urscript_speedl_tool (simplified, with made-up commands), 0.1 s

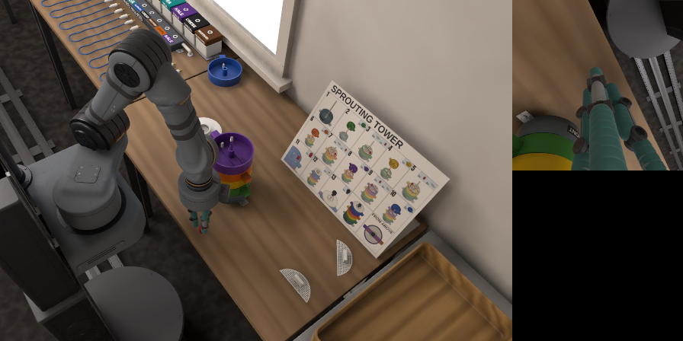R -68 1038 588, 1 100 -1, -62 0 -79, 20. Base. Camera 1092, 6 80 60, 100 -8 0

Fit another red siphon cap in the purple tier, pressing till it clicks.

speedl(in_tool([0.003, 0.010, 0.091, 0.00, 0.00, 0.00]), a=5)
rq_move(199)
set_base([0.000, 0.000, 0.00])
